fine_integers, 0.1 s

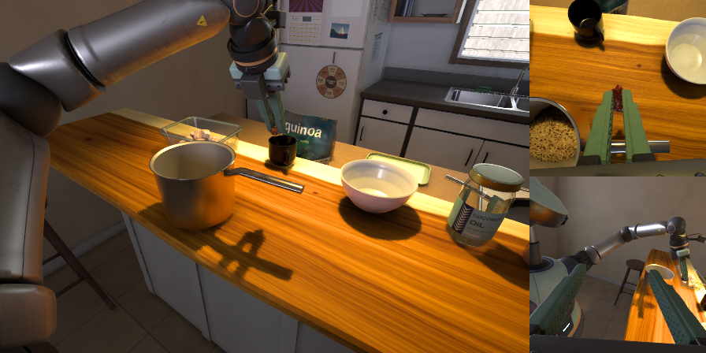R 322 -123 1440, -30 95 -8, 95 31 6, 80. L 521 314 1266, 47 5 -88, 21 -98 6, 10. Camera 114 52 1448, 70 49 -52, 58 -82 0
32167,-12294,144005,-9910,-14451,-9887,8000,52054,31377,126616,30210,3451,7680,1044

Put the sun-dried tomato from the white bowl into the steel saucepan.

32149,-12319,144002,-9910,-14453,-9893,8000,49110,35986,126748,30581,3161,6802,1006
